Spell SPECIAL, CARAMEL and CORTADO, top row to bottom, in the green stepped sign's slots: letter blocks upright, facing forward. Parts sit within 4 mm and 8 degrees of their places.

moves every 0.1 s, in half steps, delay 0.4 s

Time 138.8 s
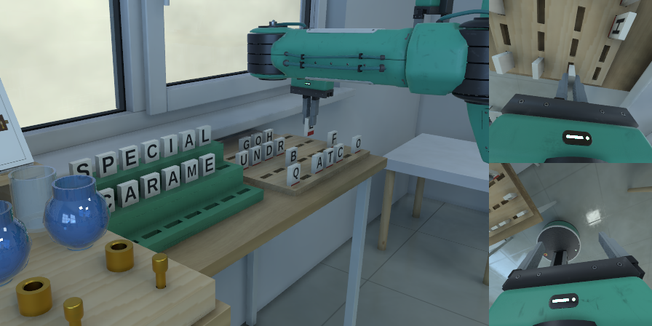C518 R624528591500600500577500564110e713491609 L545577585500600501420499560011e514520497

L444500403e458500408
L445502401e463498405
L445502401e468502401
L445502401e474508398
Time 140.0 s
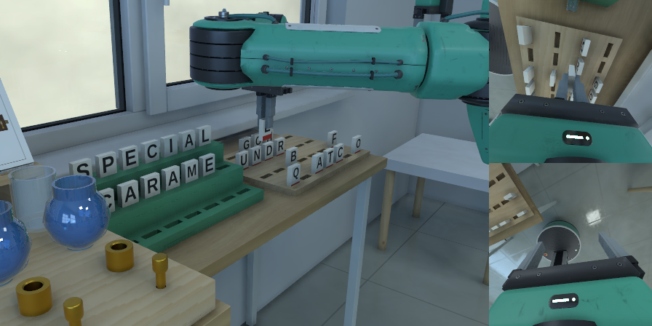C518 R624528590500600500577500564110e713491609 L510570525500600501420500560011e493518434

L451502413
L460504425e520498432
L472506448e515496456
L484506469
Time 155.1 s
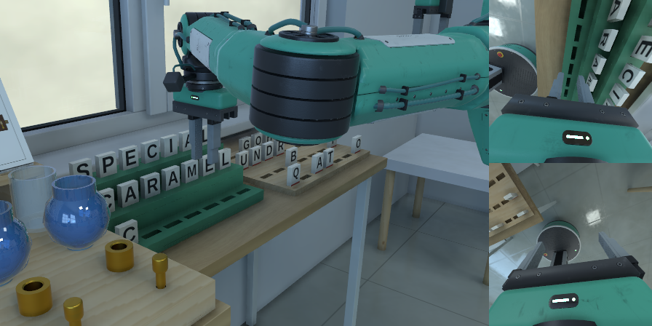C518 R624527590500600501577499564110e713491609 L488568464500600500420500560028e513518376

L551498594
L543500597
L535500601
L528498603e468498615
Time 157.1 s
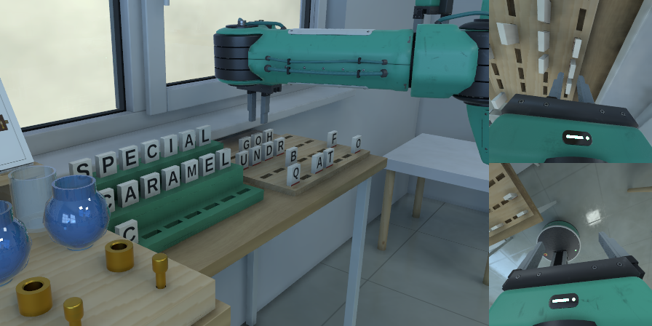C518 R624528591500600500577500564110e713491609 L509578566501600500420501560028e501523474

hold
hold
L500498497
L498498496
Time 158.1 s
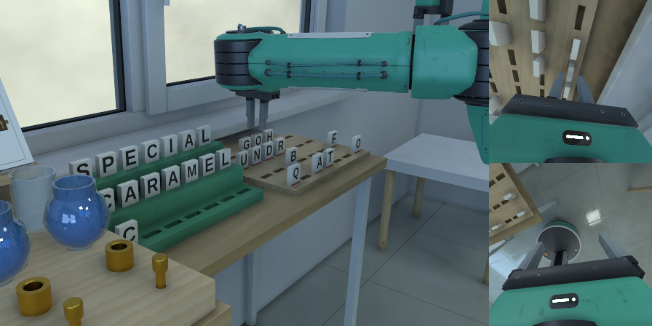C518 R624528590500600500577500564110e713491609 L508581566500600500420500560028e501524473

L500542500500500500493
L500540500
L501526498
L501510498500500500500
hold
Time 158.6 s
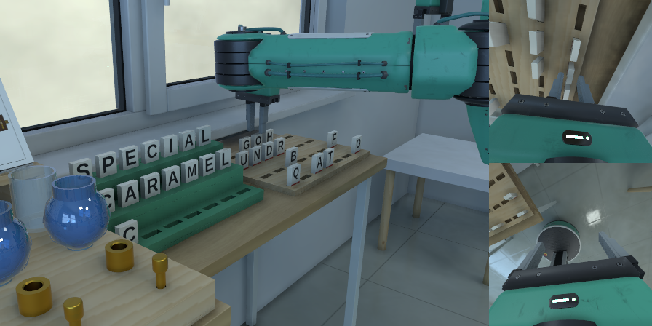C518 R624528590500600500577500564110e713491609 L508586566500600500420500560021e501525473

hold
L501498498500500500479
hold
hold
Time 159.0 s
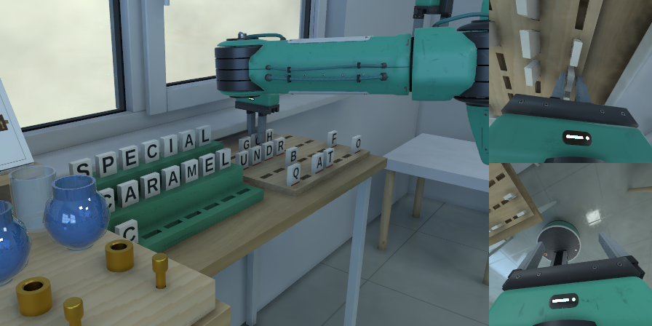C518 R624527590500600500577500564110e713491609 L509589566500600500420500560021e501527474

hold
L500496497
L500484497
L501466498
L501438496
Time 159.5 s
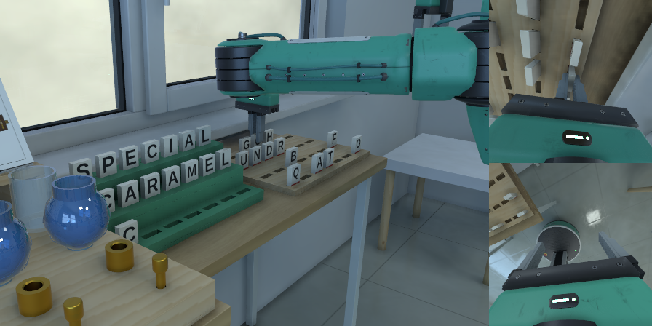C518 R624528590500600500577500564110e713491609 L509589566500600500420500560011e501527474

L503416490
L505416471e490458480
L505432448
L508460422
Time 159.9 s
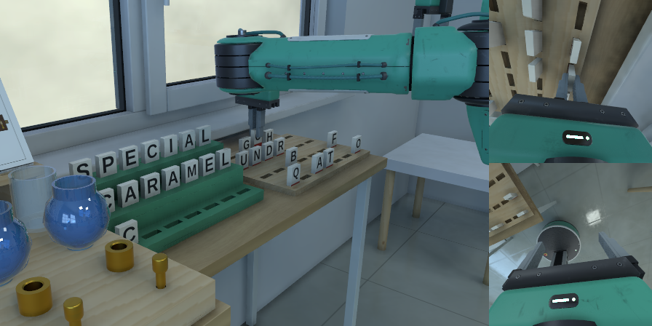C518 R624528590500600500577500564110e713491609 L508582566500600500420500560011e501524473

L513488403
L514504394
L513512393
L513516393e491506401
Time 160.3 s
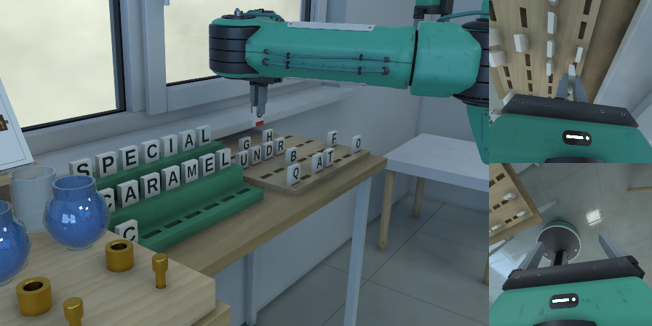C518 R624528590500600500577500564110e713491609 L510568555500600501420500560011e497517463

L511514392e498502402
L506514393
L500514393
L491514391
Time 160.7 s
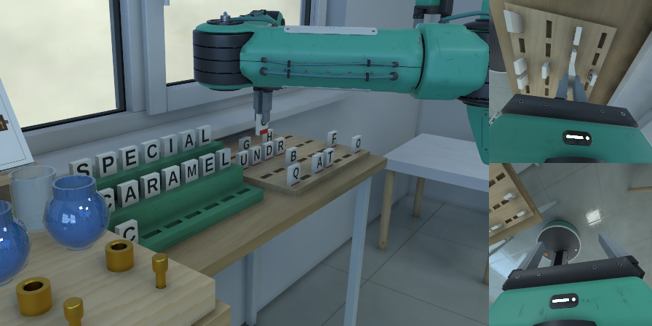C518 R624527590500600500577500564110e713491609 L512570532500600501420500560011e493519441

L483514392
L475512396
L468510398
L460510402
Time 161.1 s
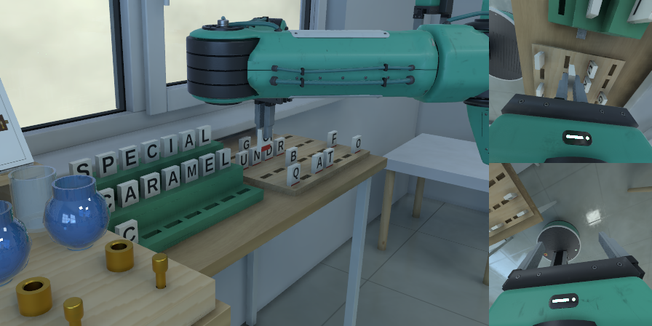C518 R624527590500600500577500564110e713491609 L511573509500600501420500560011e495520417

L452508406
L445508411
L441508413
L438506413
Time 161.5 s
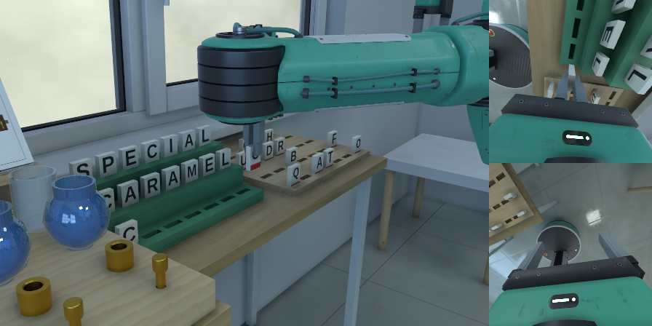C518 R624527590500600500577500564110e713491609 L503575486501600500420500560011e503520394

L437506415
L437506415
L437504415
L437506415e528500468
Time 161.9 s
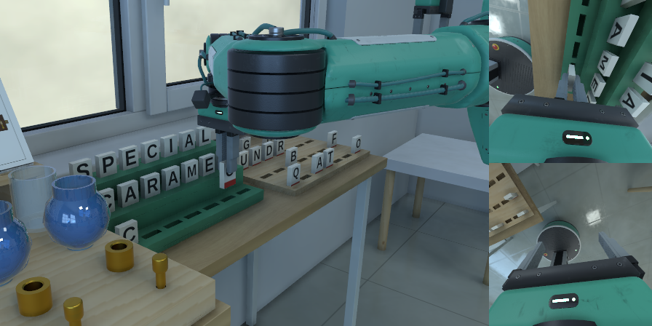C518 R624527590500600500577500564110e713491609 L490577467501600500420501560011e512519377

L439506419e524502473
L444506425e518500481
L451506436e511498486
L469508455e508500493
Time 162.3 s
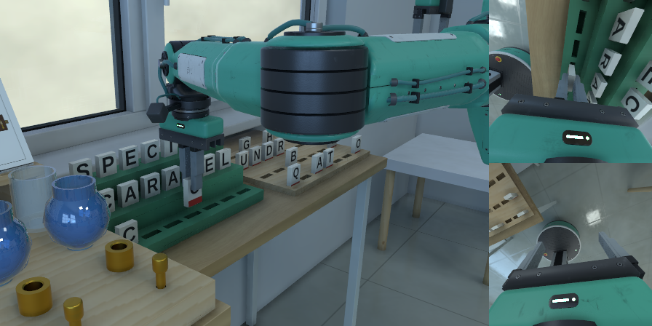C518 R624528590500600500577499564110e713491609 L475579448501600500420501560011e520518368

L484508475
L493504489
hold
hold
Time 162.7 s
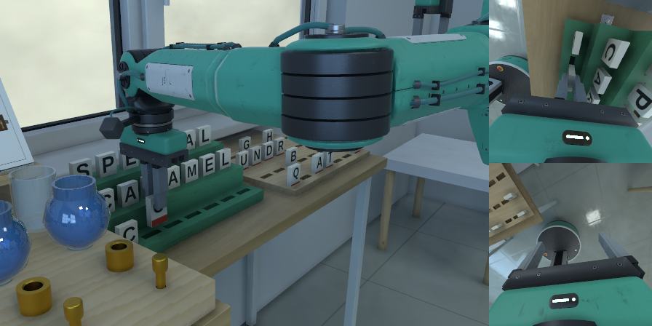C518 R624527590500600501577499564110e713491609 L464581435501600500420501560011e523518364

hold
hold
L503496502
L505496504
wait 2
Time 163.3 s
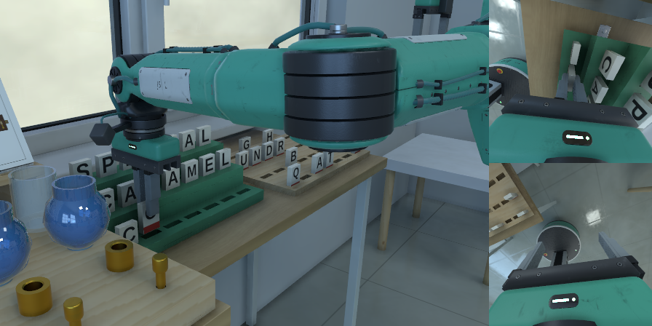C518 R624527590500600501577499564110e713491609 L463582433500600500420500560011e524518364

hold
L504502501
L503508502
L502518501
L503524500
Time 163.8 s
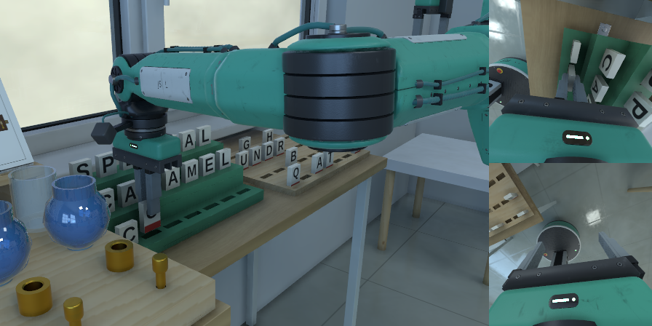C518 R624527590500600501577499564110e713491609 L463582434500600500420500560011e523518364

L503520500
L503512500
hold
hold
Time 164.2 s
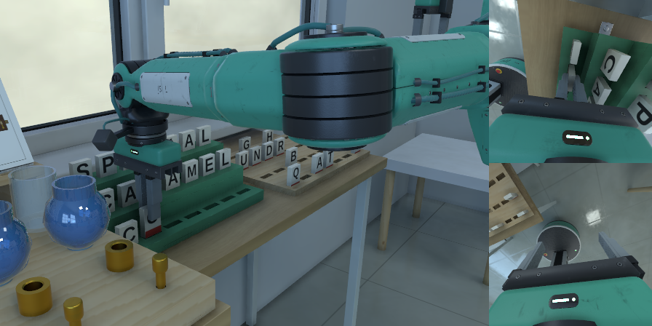C518 R624527590500600501577499564110e713491609 L463586434501600500420501560011e523518365

L501498498500500500510
hold
hold
hold
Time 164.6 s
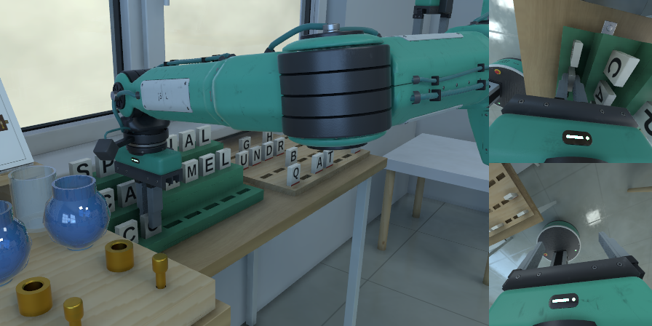C518 R624527590500600501577499564110e713491609 L463588434500600500420500560011e523517365

L503494500
L503482500
L502466501
L505440504
L507418511
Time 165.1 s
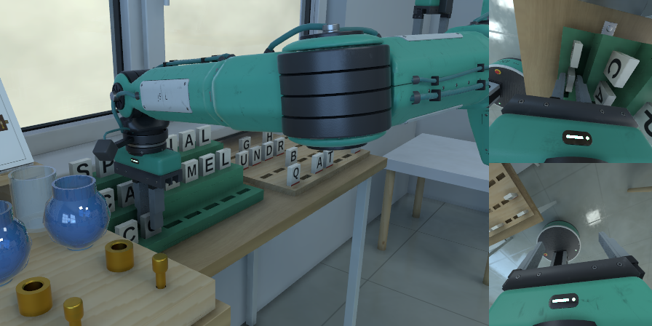C518 R624527590500600500577499564110e713491609 L463588434501600500420501560021e523517365

L518418529
L528432552500500500507
L537460575
L544486590
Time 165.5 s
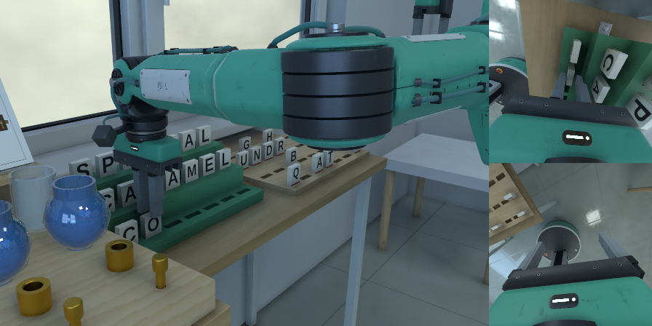C518 R624527590500600501577499564110e713491609 L464578435500600500420500560021e523517364

L547498596
L549502597
L549504597
L547504596e453502563
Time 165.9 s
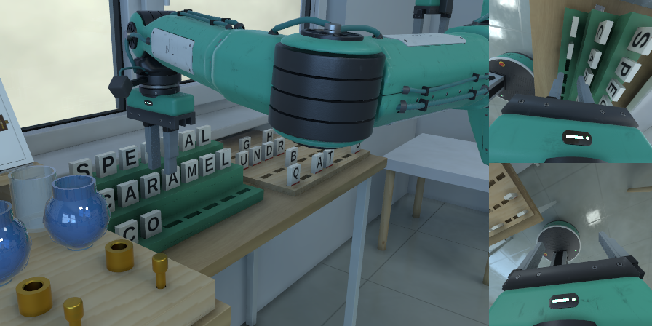C518 R624527590500600501577499564110e713491609 L470567448500600500420500560028e518518371

Re500496500 L547504596e456498569
L547504596
L547502596
L547502596
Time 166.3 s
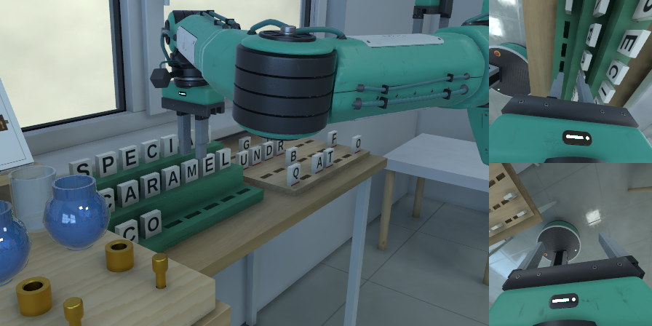C518 R624527590500600501577499564110e713491609 L481568469500600500420500560028e508519383

L547504596
L547504596e468500592
L549504597e473496599
L547502596
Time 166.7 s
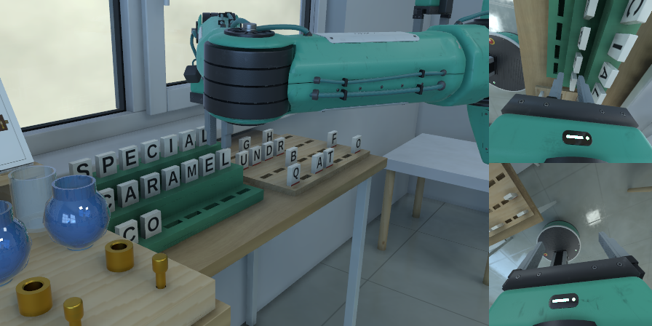C518 R624527590500600500577499564110e713490609 L491569491500600500420500560028e500520401

L547504596
L547504596
L548504594
L547504596e503500606
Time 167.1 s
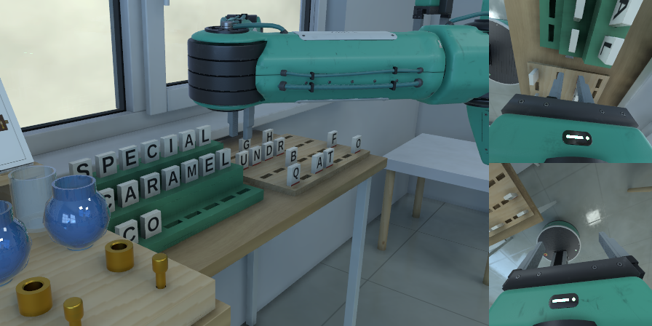C518 R624527590500600501577499564110e713491609 L502570512500600500420501560028e494520422

Re495508503 L545506594
L545510591
L539522579
L530530562
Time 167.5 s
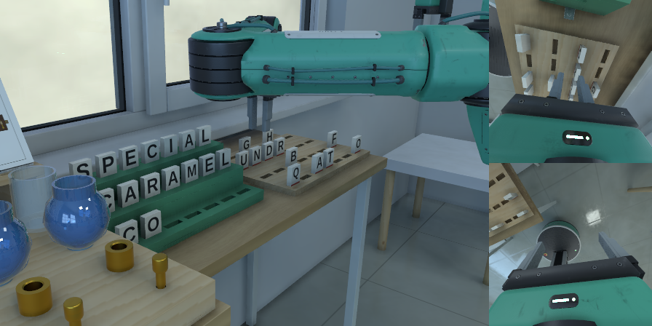C518 R624527590500600501577499564110e713490609 L512572533501600500420501560028e494521446

L518532535502500501500e510508539
L509526512e505504517
L502512501e502510504
Le502508504
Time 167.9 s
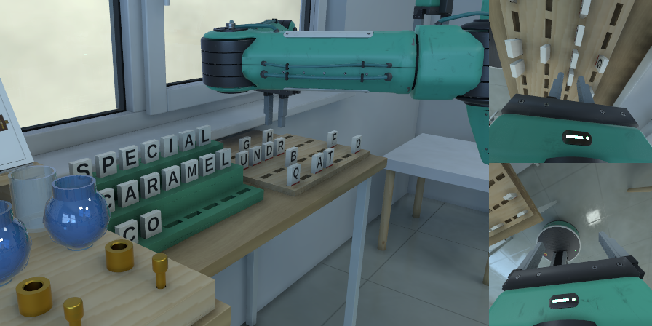C518 R624528591500600500577500564110e713491609 L522576552501600500420501560028e497524464

hold
hold
hold
hold
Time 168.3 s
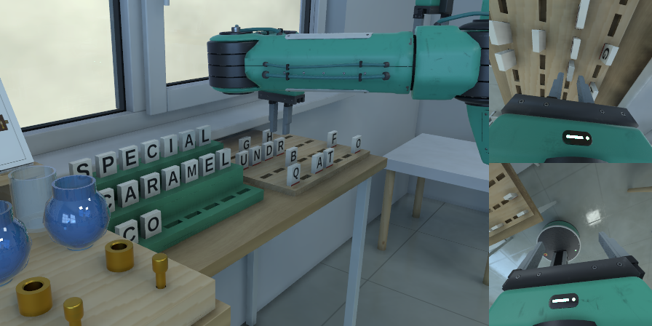C518 R624527590500600500577500564110e713491609 L523581555500600500420500560028e498524466

L498498496
hold
hold
hold
L501524498
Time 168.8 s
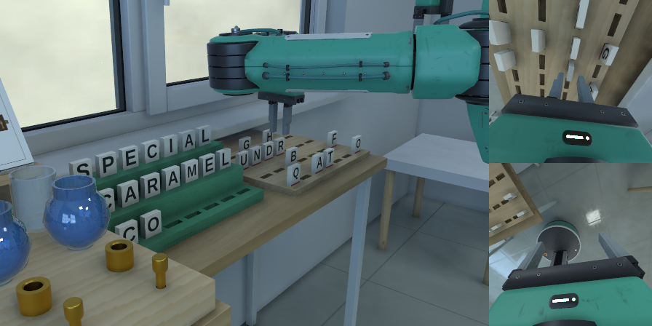C518 R624528590500600500577500564110e713491609 L523581555500600500420500560028e498524466

L501548498500500500493
L500544497
L500524497
L501510498
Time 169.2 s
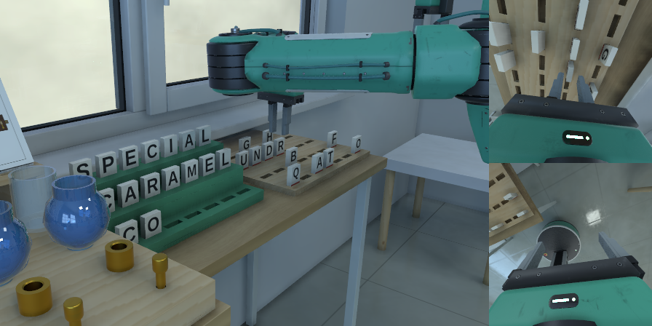C518 R624527590500600500577500564110e713491609 L523582555500600500420500560028e498525466

hold
L501498498
L500498497500500500479
hold
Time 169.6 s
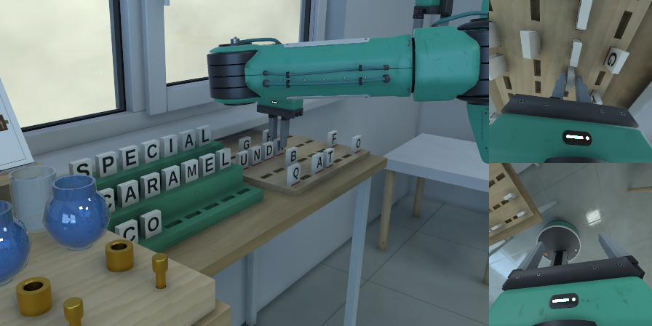C518 R624528590500600500577500564110e713491609 L523589555500600500420500560021e498529466

hold
L501498498
L501496498
L501482498
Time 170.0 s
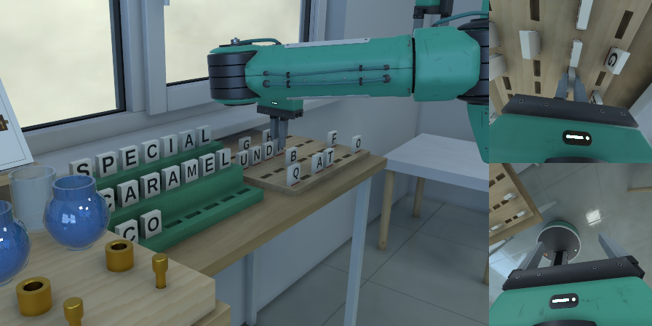C518 R624528590500600500577500564110e713491609 L523590555500600500420500560011e498529466

L501464498
L501438496
L500416490e495458493
L498416470
L495434445
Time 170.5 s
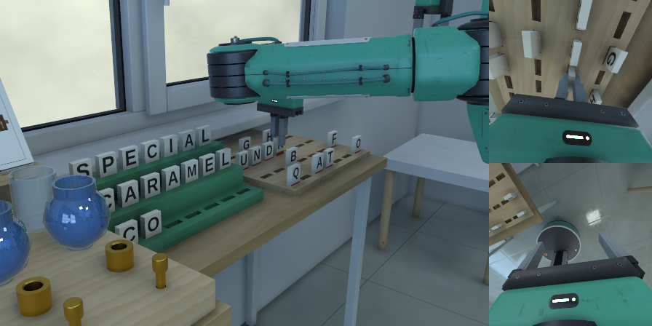C518 R624528590500600500577500564110e713491609 L523586555500600500420500560011e498527466

L490464419
L488492402
L487508393
L486516392
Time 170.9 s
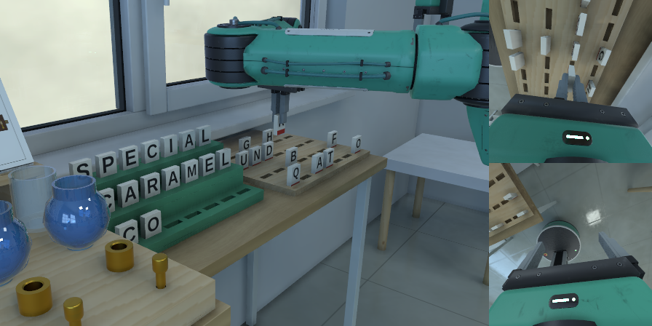C518 R624527591500600500577500564110e713492609 L522569549500600500420500560011e496519460

L483518392e501500392
L480516393
L476514395
L469516397
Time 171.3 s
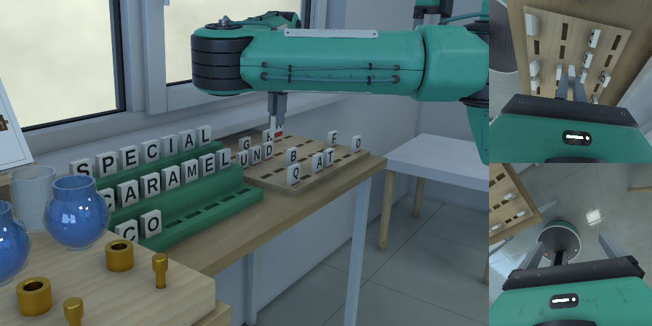C518 R624527590500600500577500564110e713492609 L519570526500600501420499560011e493521437

L462514399
L455512401
L452510406
L446510407
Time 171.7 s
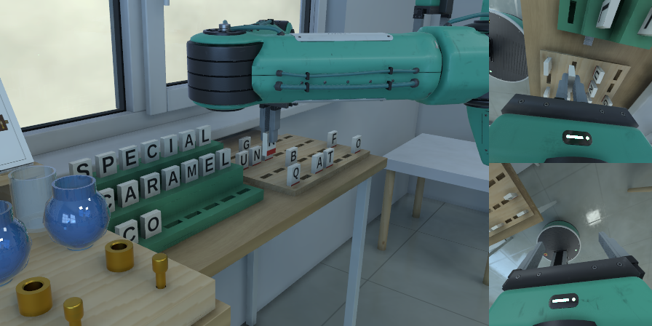C518 R624527590500600500577500564110e713492609 L513574504500600500420500560011e496521412

L444510410
L440508412
L437506415
L436506417
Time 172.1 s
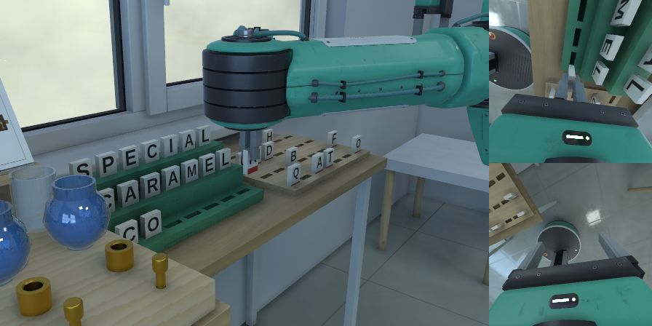C518 R624527590500600500577500564110e713492609 L501576482500600500420500560011e505521390

L436508417
L437508415
L444508423
L452508434
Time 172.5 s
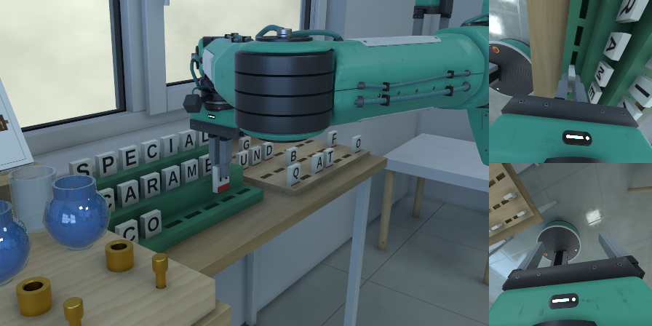C518 R624527590500600500577500564110e713492609 L487578464501600500420500560011e514519375

L467508454
L480508474
L493504489
hold
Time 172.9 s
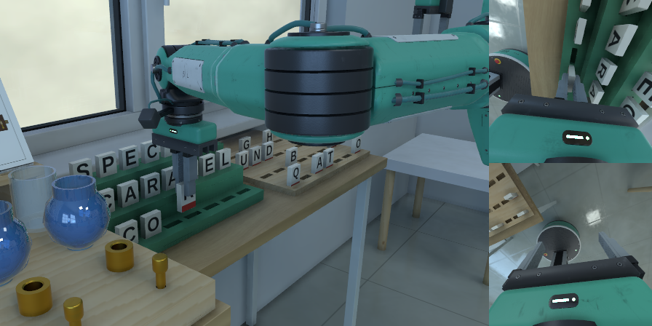C518 R624527590500600500577499564110e713492609 L473581447501600500420500560011e520517368

hold
hold
hold
hold
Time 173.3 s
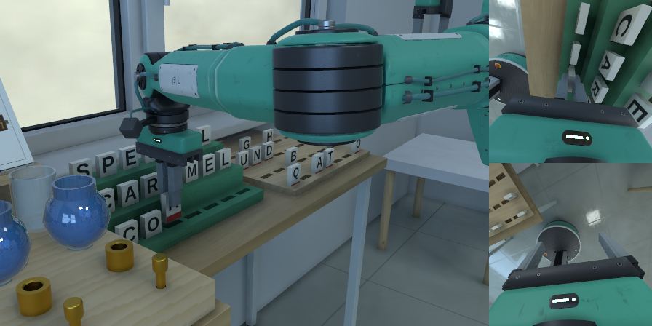C518 R624527590500600500577499564110e713492609 L470582443500600500420500560011e521517367

L503498502
L505498504
hold
L503496500
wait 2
L502502501
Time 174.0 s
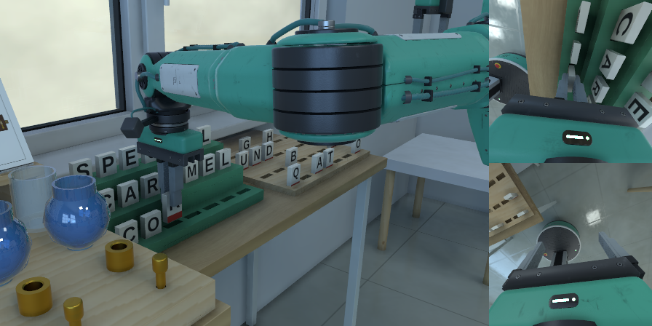C518 R624527590500600501577499564110e713492609 L471582444500600500420500560011e521517367

L500510500
L501518498
L503524500
L502520501
L502514501
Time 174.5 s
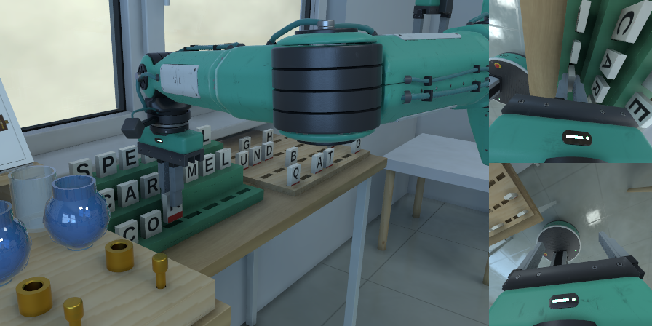C518 R624527590500600501577499564110e713492609 L471583444500600500420500560011e521517367

L503504500
hold
hold
hold
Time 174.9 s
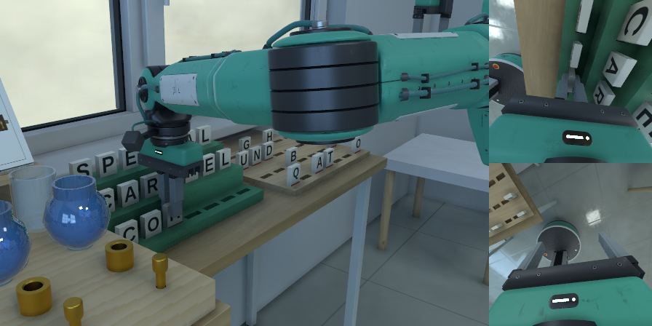C518 R624527590500600500577499564110e713492609 L471588444500600500420500560011e520517368

hold
L501498498500500500510
hold
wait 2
L503496500
